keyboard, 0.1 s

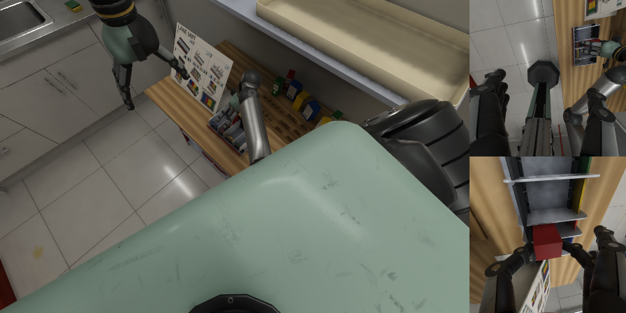R -6 703 535, -29 95 6, -67 -16 -73, 40, tips 0 -30 145, 23 79 145, 0 28 147, -23 78 145. L -189 317 327, 0 100 0, 86 0 52, 126, tips 0 76 145, 23 -74 147, 0 -74 147, -23 -74 147. Base. Head -31 66. Camera 819, 0 91 40, 100 0 0

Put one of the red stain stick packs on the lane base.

R> thumb 0 -2 0 index 0 1 -1 middle 0 2 0
